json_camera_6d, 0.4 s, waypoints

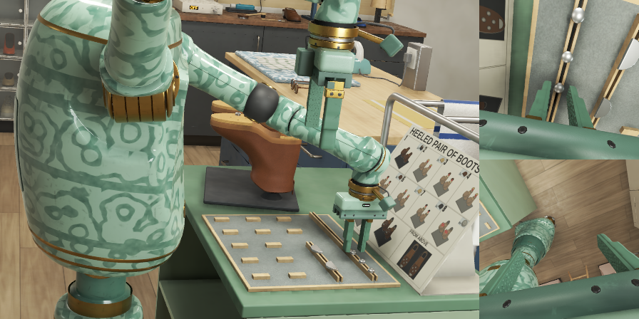R 115 -44 1152, -10 95 28, 8 29 -95, 110. L 257 194 1791, -11 95 28, -96 -3 -29, 25. Base. Camera 702, 10 -95 -28
{"right": {"position": [0.115, -0.044, 1.152], "rotation": [0.991, 0.075, 0.109, 0.083, 0.291, -0.953], "gripper": 0.110}, "left": {"position": [0.257, 0.194, 1.791], "rotation": [0.271, 0.304, -0.913, -0.956, -0.026, -0.292], "gripper": 0.025}, "base": [0.000, 0.000, 0.000]}

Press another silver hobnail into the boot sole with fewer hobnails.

{"right": {"position": [0.115, -0.044, 1.152], "rotation": [0.991, 0.074, 0.109, 0.083, 0.291, -0.953], "gripper": 0.110}, "left": {"position": [0.257, 0.199, 1.792], "rotation": [0.271, 0.303, -0.914, -0.956, -0.024, -0.292], "gripper": 0.025}, "base": [0.000, 0.000, 0.000]}
